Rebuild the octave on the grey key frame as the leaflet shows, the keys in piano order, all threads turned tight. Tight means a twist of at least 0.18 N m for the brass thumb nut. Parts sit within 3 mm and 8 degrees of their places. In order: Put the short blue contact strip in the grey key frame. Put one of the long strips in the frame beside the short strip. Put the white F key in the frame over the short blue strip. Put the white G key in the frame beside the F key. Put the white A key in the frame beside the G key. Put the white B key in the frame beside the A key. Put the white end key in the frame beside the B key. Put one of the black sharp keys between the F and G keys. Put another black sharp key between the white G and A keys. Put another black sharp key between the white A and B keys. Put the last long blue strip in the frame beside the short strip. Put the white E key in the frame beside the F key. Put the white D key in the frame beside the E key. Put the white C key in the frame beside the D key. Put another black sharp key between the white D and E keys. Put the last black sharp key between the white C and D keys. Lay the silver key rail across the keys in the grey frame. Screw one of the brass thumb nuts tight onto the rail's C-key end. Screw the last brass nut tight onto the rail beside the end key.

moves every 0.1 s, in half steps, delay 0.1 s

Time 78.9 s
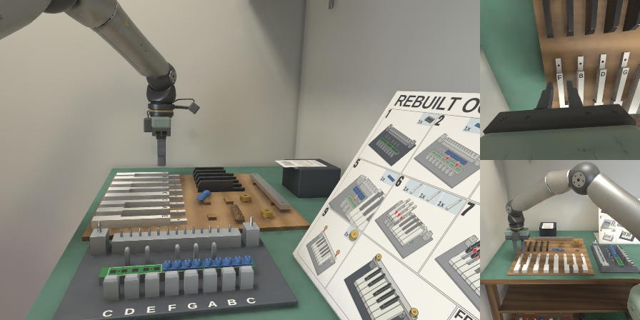C512 R451556480499600500522500402025e424462402

hold
hold
hold
R501514498
R501528498
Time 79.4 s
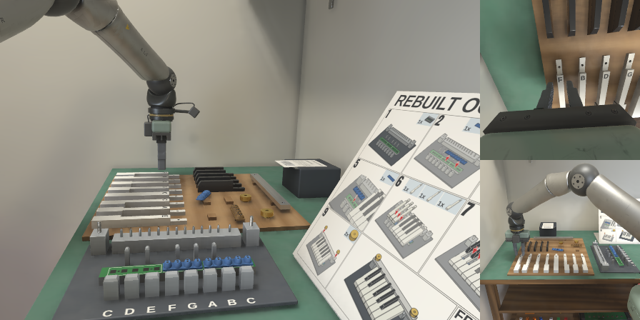C512 R451557480500600500522500403025e424462401

R500530500498500499500
R500524500
R498514499
hold
hold
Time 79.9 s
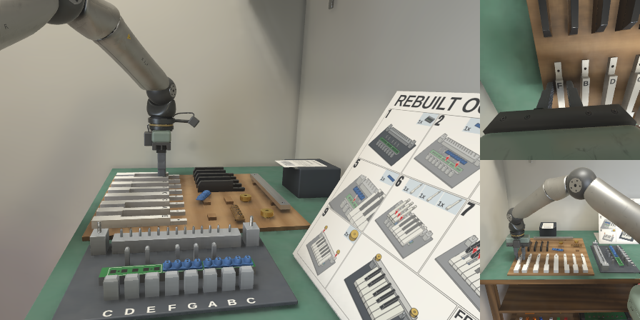C512 R451563480500600499522499403025e424465403

R502500501501500498475
hold
hold
hold
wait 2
R501470498
